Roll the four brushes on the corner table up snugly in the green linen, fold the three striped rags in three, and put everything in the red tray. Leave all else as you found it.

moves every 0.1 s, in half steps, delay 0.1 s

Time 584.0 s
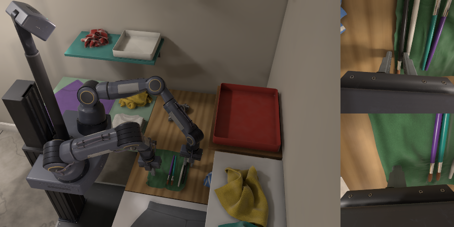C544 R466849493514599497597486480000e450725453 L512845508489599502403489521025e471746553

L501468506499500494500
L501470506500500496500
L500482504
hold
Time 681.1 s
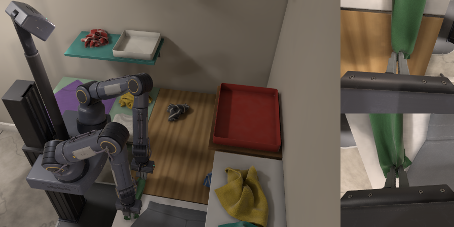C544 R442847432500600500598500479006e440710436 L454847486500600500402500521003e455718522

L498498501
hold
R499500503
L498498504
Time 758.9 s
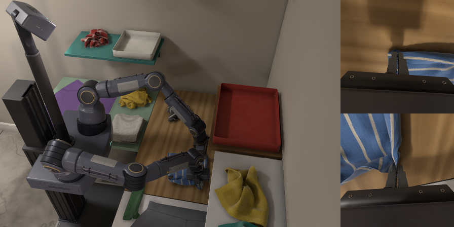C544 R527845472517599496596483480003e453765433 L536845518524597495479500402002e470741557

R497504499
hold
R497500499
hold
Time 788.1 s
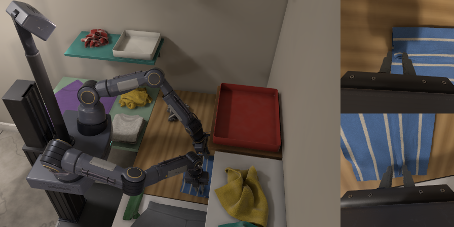C544 R525846467517598496596482480021e452766428 L539845522536593492476501403022e469738560

R480476498500500504500 L482478509509522504500
R480472498 L479474508509522504504
R478472499501500502500 L478474506509522504500
R478474499502500503500 L476476507509524504500
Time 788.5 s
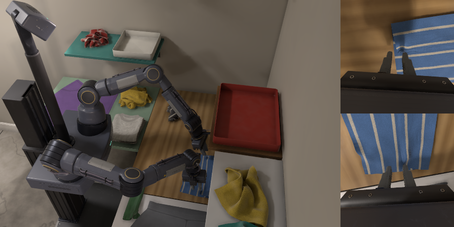C544 R521841467515599496597485480024e451762425 L535841524532594493461506408022e468735563

R478476502501500506500 L477476505510526505500
R479478504500500504503 L474476504510530505500
R478478506500500504500 L473478502509532506500
R477478505500500504500 L471478502509532506500
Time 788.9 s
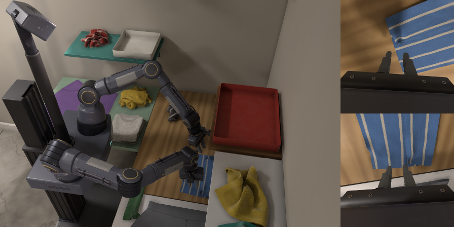C544 R516836467512599497597488480024e450759422 L530836525527596494443511419026e466731566

R479476504500500504500 L471478502510532505500
R479480504501500506500 L472480500510532505500e493494516
R479480504 L475480501510532505500
R481482504500500504500 L475482501509530506500
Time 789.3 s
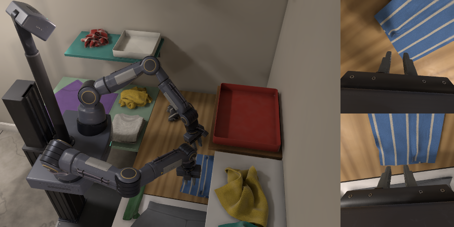C544 R512832468508600498598492480027e449756420 L525832525522597495424513436026e464728570

R483484503500500504500e498500497 L477482500508532505500
R488488503502500503500 L484488500507526503500
R493494500 L493494500504512502500
L497498499
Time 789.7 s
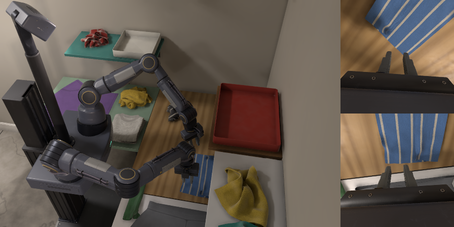C544 R509829469506600499598494479027e449755419 L521829525518598496413514453026e463727572

hold
R498498501
hold
hold
R498498501
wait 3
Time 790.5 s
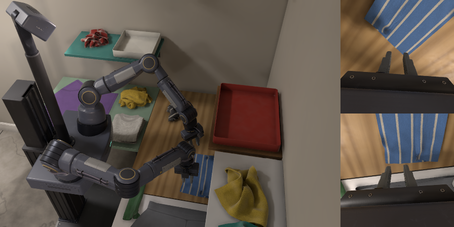C544 R509829469505600499598494479027e449755419 L521829525517598496413513453026e463727572

R494506501501500502500 L493506500501512502500
R491514501 L489514502503526505500
R488520500499500503500 L486520504504532507500
R487522501 L485520502506532506500
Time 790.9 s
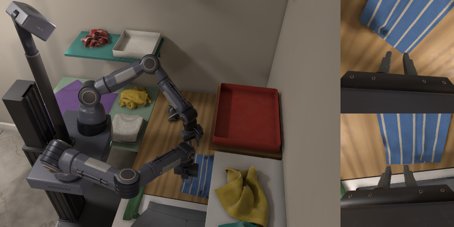C544 R508831469504600499598495479027e449755419 L520831525514599496408512464026e464728572

R486524504501500502500 L480524502506532506500
R485524502501500502500 L480524502504530507500
R485526502 L481526504504530507500
R485526502501500502500 L483526503504530507500
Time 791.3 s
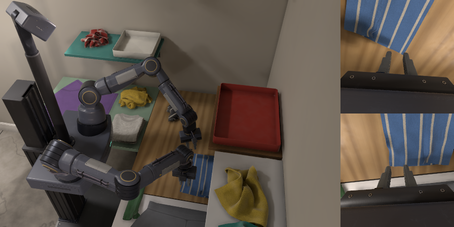C544 R506836470503600499598497479027e449758418 L516837526508600497401508487026e465732573

R488524503501500502500e501524502 L485524502504530507500
R489524502 L487524501504532507500
R491520501501500502500 L489520502505532504500
R495518499 L494516501505528504500
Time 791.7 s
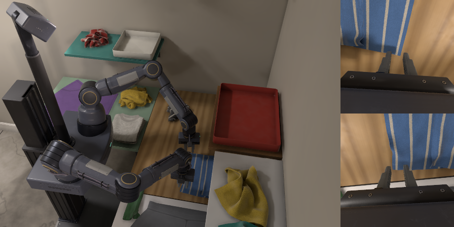C544 R504842470502600500598498479027e449761418 L513842527503600499401503510026e466738573

R496516500 L496516500502518503500
R497514499 L497514499
R498514501 L498514501
R499514498 L498514501
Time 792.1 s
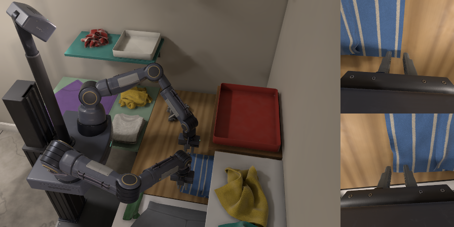C544 R503846470501600500598499479027e449763418 L513846527501600500402501521026e467741573

R497512499 L498512501
R497510499 L497510499
R498506501 L497506499
R500504500 L499504498
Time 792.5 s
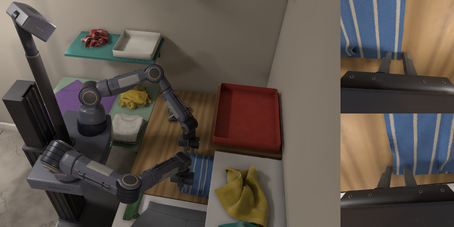C544 R503849470501600500598499479027e449765419 L513849527501600500402501521026e468743572

hold
hold
hold
R497500499498500501496 L497500499500500500497
hold
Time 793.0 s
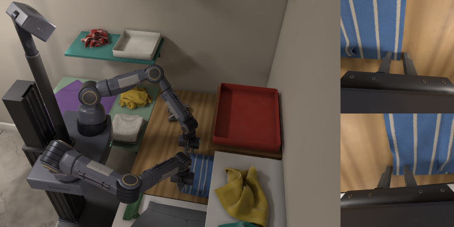C544 R503849470501600500598499479027e449765419 L513849527501600500402501521026e468743572

hold
hold
hold
hold
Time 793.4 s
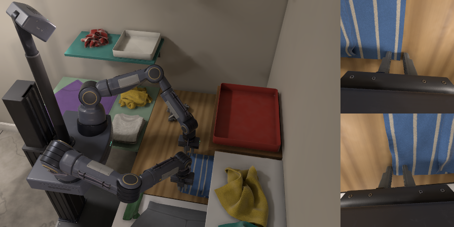C544 R503849470501600499598499479023e449765419 L513849527501600500402501521026e468743572

hold
hold
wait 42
R497502499501500502496 L498502501500500500496
hold
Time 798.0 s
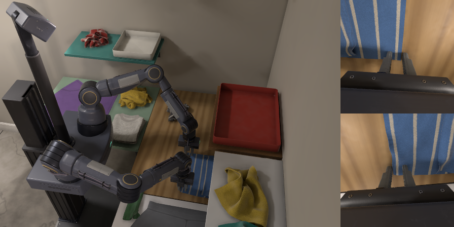C544 R503849470501600499598499479023e449765419 L513849527501600500402501521023e468743572

hold
R497502499500500500500
hold
hold
hold
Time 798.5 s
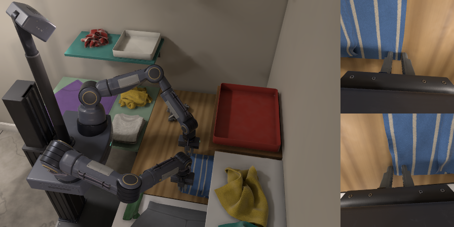C544 R503849470501600500598499479020e449765419 L513849527501600499402501521019e468743572

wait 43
R497500499500500500496 L497500499501500502496
hold
hold
hold
R498502501500500500497 L498502501
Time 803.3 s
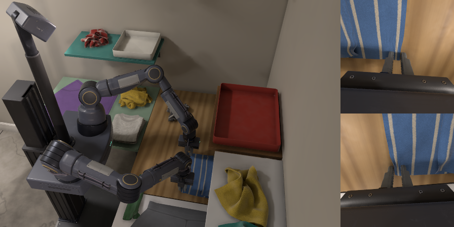C544 R503849470501600500598499479016e449765419 L513849527501600500402501521016e468743572

hold
R498500501500500500497 L498502501500500500496
hold
R497502499 L498502501500500500497
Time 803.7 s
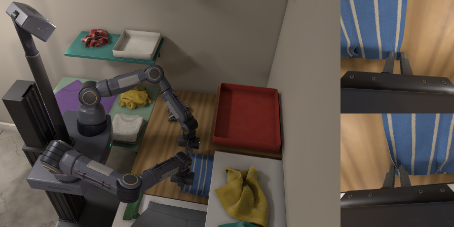C544 R503849470501600500598499479011e449765419 L513849527501600500402501521013e468743572

hold
R497502499500500500497 L500502500500500500497
hold
hold
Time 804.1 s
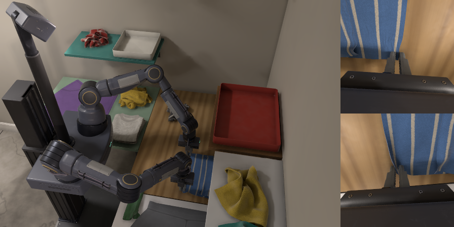C544 R503849470501600500598499479007e449765419 L513849527501600500402501521008e468743572

hold
R497502499500500500497 L498502501500500500497
hold
R497502499500500500505 L497502499500500500507
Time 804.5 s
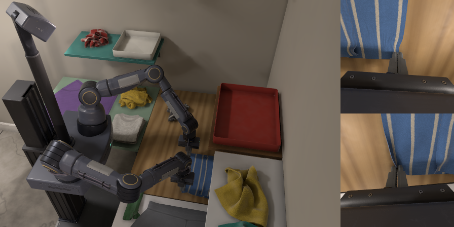C544 R503849470501600499598499479002e449765419 L513849527501600500402501521000e468744572

hold
hold
hold
L498502501
R497502499500500500497
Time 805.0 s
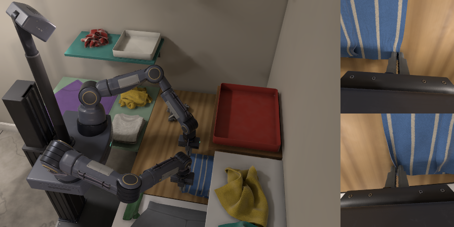C544 R503849470501600500598499479005e449765419 L513849527501600500402501521003e468743572

hold
hold
R497502499501500502509
hold
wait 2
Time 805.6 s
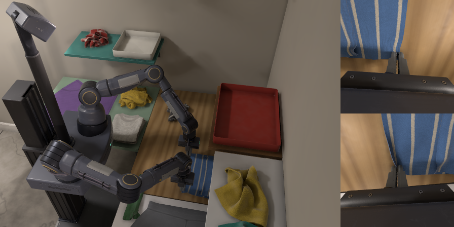C544 R503849470500600500598500479002e449765419 L513849527501600500402501521003e468744572

hold
hold
R498498501 L498498501
hold
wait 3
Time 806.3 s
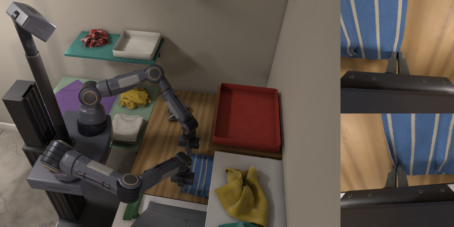C544 R503849471500600500598500479004e449765419 L513849527501600500402501521004e468743572

R499500498
R499500498500500500497 L499500498500500500497
R496502498 L499502498
R496504498 L499504498
R496504498499500498506 L499504498500498500506
R497504499499500498506 L497504499
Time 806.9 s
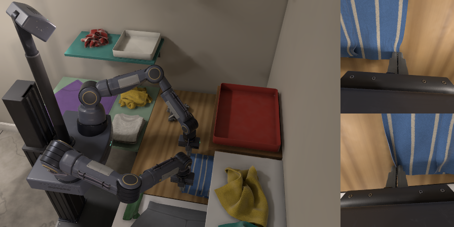C544 R503849470500600500598500479002e449765419 L513849527501600500402501521000e468744572

R497504499500500500500 L497504499500500500500
hold
hold
hold
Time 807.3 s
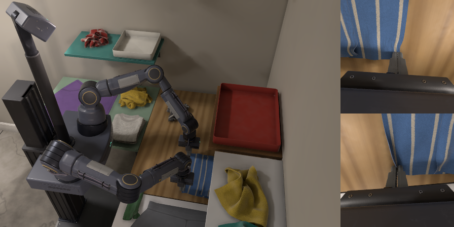C544 R503849470501600500598499479002e449765419 L513849526501600500402501521000e468744571

hold
L497500499
L497494499
L497492499
L500490500500500500529
L503492498501500497500
L505496497500500496500
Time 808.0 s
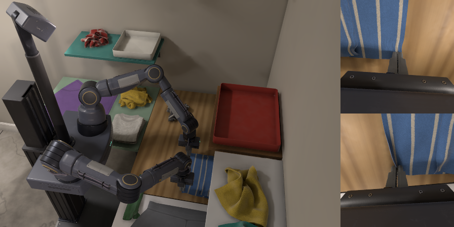C544 R503849470501600500598499479002e449765419 L513848526500600500402500521000e468743572

L503498498
L500498500499500498500
hold
hold
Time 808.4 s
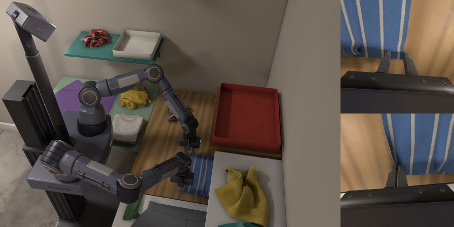C544 R503849470501600500598499479002e449765419 L514847526502600499402502521029e468742571

L500502500
L500504500
L497506499
L497508499
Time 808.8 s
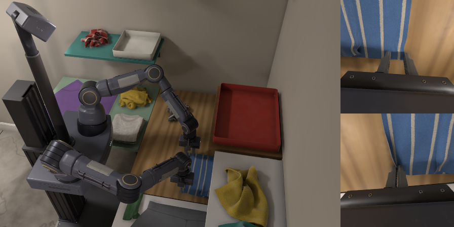C544 R503849470501600500598499479002e449765419 L514848526503600499402503521029e468743571

L497508499
hold
L498506501
hold
hold
L498506501500500500496
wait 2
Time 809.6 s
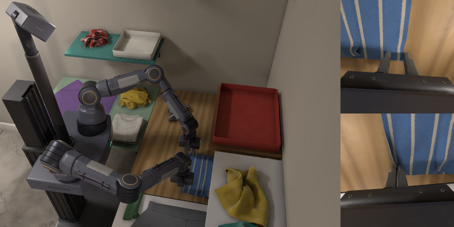C544 R503849470501600500598499479002e449765419 L514849526502600499402502521029e468743571

hold
L498504501501500497496
hold
L500506500500500500496
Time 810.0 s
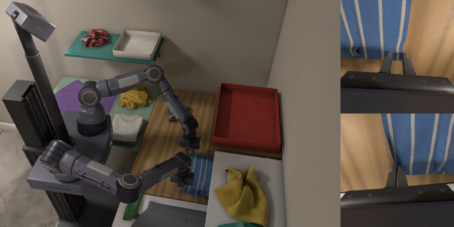C544 R503849470501600500598499479002e449765419 L514849526502600499402503521021e468743571

L500506500500500500500
L498504501500500500496
hold
L498504501500500500496
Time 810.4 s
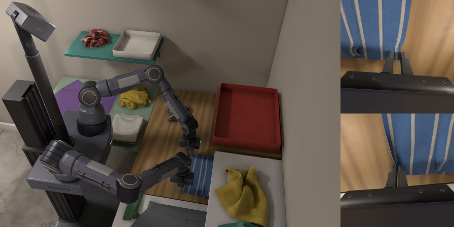C544 R503849470501600500598499479002e449765419 L514849526502600499402502521014e468743571

hold
L500504500499500498497
hold
L498504501502500499497
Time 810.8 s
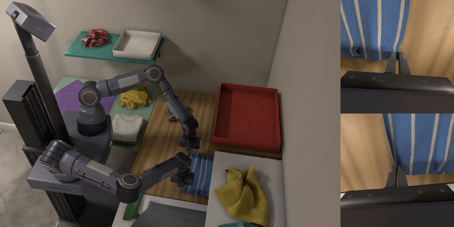C544 R503849470501600500598499479002e449765419 L514849526502600499402503521006e468743571

hold
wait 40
L497500499
L497496499
L500490500
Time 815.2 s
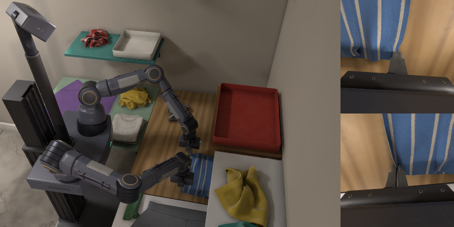C544 R503849470501600500598499479002e449765419 L514849526503600500402503521000e468743571

L502486499500500500531
L511488495499500503500
L520492495500500504500
L516496495500500504500
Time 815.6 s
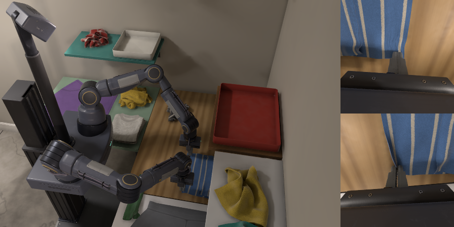C544 R503849470501600500598499479002e449765419 L515847526502600500402502521006e468743571

hold
hold
hold
L498502501
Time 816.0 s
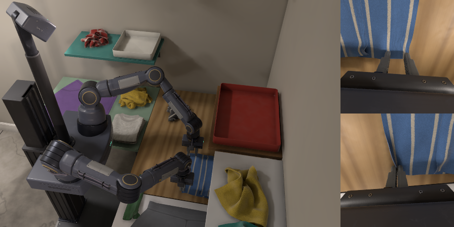C544 R503849470501600500598499479002e449765419 L518846525500600500402500521031e469745569

L498504501
L500508500
L500510500
L497510499
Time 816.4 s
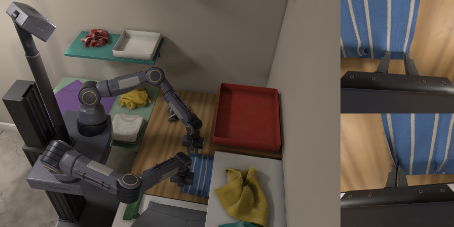C544 R503849470501600500598499479002e449765419 L518848525500600500402500521031e469745569

L497506499
L497504499
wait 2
L496498500
L494494501
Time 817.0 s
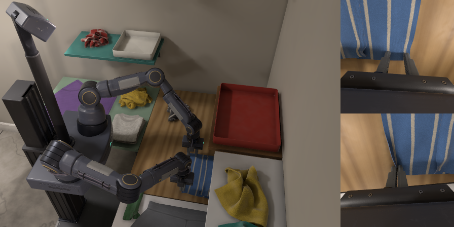C544 R503849470501600500598499479002e449765419 L518849525500600500402500521031e469746569

L488494503
L483494503
L488500503
L496504500
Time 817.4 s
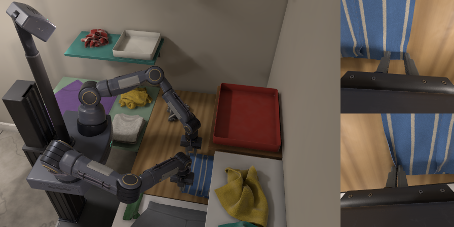C544 R503849470501600500598499479002e449765419 L515848526500600500402500521031e468744570

L497506499
L497504499
hold
L497504499
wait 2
L497504499500500500496
hold
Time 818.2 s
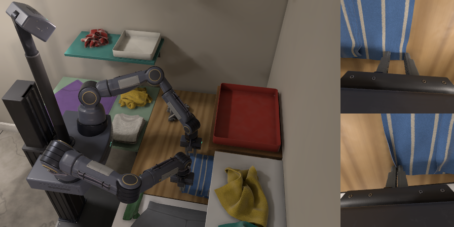C544 R503849470501600500598499479002e449765419 L515849526500600500402500521031e468745570

hold
L496504500500500500496
hold
L497504499500500500496
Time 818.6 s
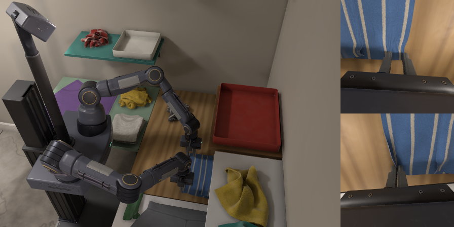C544 R503849470501600500598499479002e449765419 L515849526500600500402501521023e468744570

hold
L497504499501500502496
hold
L496504500500500500497
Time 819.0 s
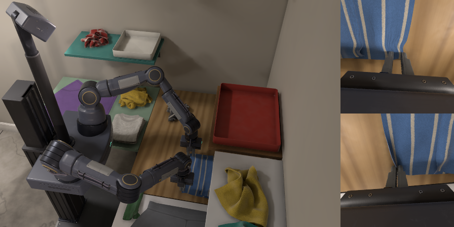C544 R503849470501600500598499479002e449765419 L515849526500600500402500521016e468745570

hold
hold
hold
L496504500501500502496
hold
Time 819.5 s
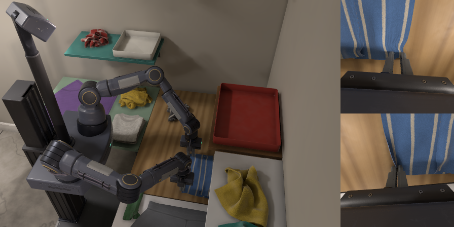C544 R503849470501600500598499479002e449765419 L515849526500600500402500521014e468744570

L497504499500500500497
hold
L497504502500500500497
hold
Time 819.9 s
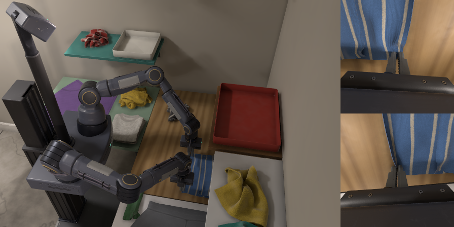C544 R503849470501600500598499479002e449765419 L515849526500600500402500521005e468744570

hold
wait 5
R499496498 L498496501
R499490498499500498500 L498490501501500497500
R499484498 L499484498
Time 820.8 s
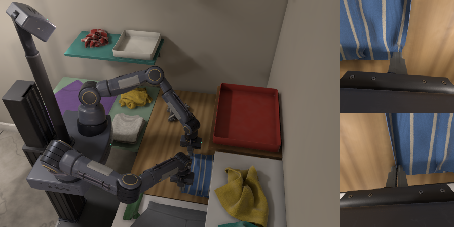C544 R503849470501600500598499479002e449765419 L515849526500600500402500521000e468744570

R499480498500500496500 L499480498500500496500
R502480499 L500480500e497492507
R502482499 L500482500499500498500e498498508
R500488500 L500488500499500498500
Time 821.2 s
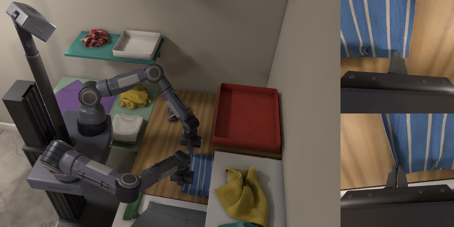C544 R503845470503600499598497479002e448762418 L516845526503600500402503521000e468741571

R498494501499500498500
hold
hold
hold
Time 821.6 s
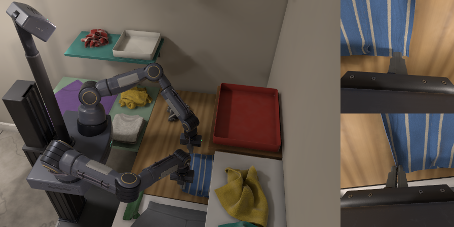C544 R504844470504600499598496479002e448761418 L516844526503600499402504521000e467741572

hold
hold
R499500498
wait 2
R497498499
hold
L495500499500500500515
L484502496501500502500
L478504495502500503530
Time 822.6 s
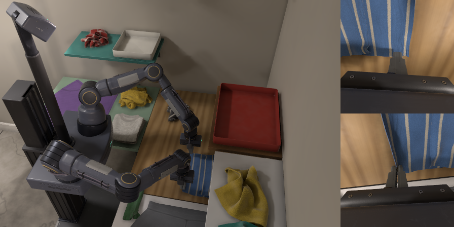C544 R504844470504600499598496479002e448761418 L515844526503600499402503521000e467741572

L478506495500500504500
L484504496
hold
L497502499
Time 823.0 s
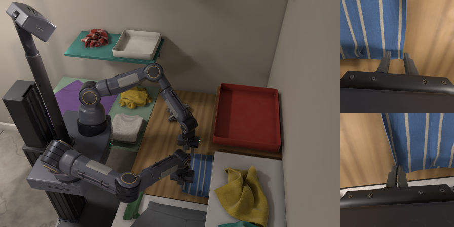C544 R504844470504600499598496479002e448761418 L512845525501600500402501520030e467740571

L500506500
L498510501
L497512499
L497514499
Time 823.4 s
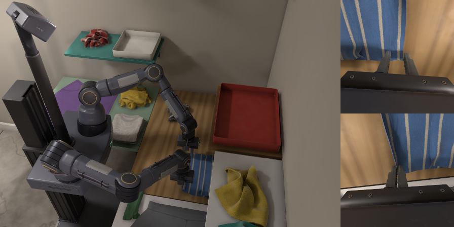C544 R504844470504600499598496479002e448761418 L512847525501600500402501521030e468741571

L500510500
L498506501
hold
hold
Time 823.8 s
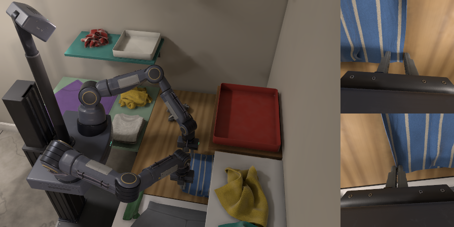C544 R504844470504600499598496479002e448761418 L512849525501600499402501521030e468743571

hold
L498502501501500502496
hold
L497502499500500500500
hold
